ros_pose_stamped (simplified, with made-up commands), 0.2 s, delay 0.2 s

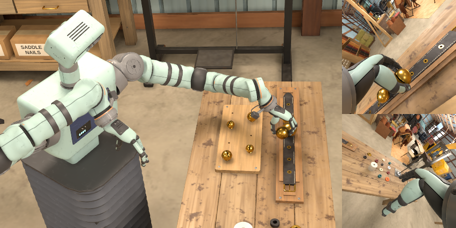R 438 -142 1178, 0 0 -100, 100 0 0, 81, tips 13 -10 103, 18 89 104, 3 90 105. L 587 453 883, -1 -1 -100, -88 -47 1, 42, tips 13 -11 104, 18 -65 105, 3 -65 105. Base. Camera 1243 -840 2123, -53 58 -61, 79 61 -11
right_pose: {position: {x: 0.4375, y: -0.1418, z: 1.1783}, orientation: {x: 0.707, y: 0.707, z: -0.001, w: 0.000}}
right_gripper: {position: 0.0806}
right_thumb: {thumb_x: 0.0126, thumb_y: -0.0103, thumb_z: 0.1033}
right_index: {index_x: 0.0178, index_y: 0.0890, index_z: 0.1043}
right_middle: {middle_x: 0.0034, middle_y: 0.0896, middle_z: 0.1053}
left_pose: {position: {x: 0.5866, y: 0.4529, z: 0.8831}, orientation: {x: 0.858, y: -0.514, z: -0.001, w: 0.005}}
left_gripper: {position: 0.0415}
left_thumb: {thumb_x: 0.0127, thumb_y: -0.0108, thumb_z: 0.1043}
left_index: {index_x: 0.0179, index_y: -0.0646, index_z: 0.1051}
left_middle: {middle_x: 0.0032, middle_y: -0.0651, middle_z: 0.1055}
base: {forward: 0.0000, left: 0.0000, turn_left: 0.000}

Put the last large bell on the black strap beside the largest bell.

right_pose: {position: {x: 0.4378, y: -0.1418, z: 1.1782}, orientation: {x: 0.707, y: 0.707, z: -0.002, w: 0.000}}
left_pose: {position: {x: 0.6137, y: 0.4546, z: 0.8595}, orientation: {x: 0.858, y: -0.514, z: 0.002, w: 0.001}}
left_gripper: {position: 0.0266}
left_thumb: {thumb_x: 0.0134, thumb_y: -0.0216, thumb_z: 0.1032}
left_index: {index_x: 0.0176, index_y: -0.0574, index_z: 0.1041}
left_middle: {middle_x: 0.0036, middle_y: -0.0599, middle_z: 0.1045}
base: {forward: 0.0000, left: -0.0001, turn_left: 0.000}
